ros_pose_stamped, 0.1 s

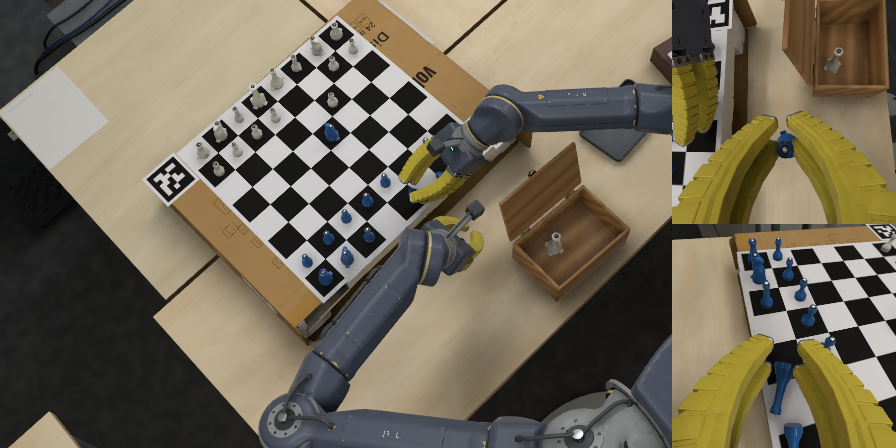R 660 120 897, 13 79 -60, 99 -16 0, 24. L 509 103 928, 20 -53 -82, -97 -25 -7, 9. Camera -48 486 2653, 38 -11 -92, -54 -83 -13
right_pose: {position: {x: 0.6600, y: 0.1198, z: 0.8966}, orientation: {x: -0.680, y: -0.579, z: -0.341, w: 0.293}}
right_gripper: {position: 0.0239}
left_pose: {position: {x: 0.5090, y: 0.1029, z: 0.9279}, orientation: {x: 0.749, y: -0.593, z: 0.254, w: 0.152}}
left_gripper: {position: 0.0086}

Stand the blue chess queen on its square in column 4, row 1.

right_pose: {position: {x: 0.6577, y: 0.1036, z: 0.8984}, orientation: {x: -0.703, y: -0.545, z: -0.360, w: 0.281}}
right_gripper: {position: 0.0212}
left_pose: {position: {x: 0.5543, y: 0.1245, z: 0.9309}, orientation: {x: 0.751, y: -0.591, z: 0.247, w: 0.157}}
left_gripper: {position: 0.0000}
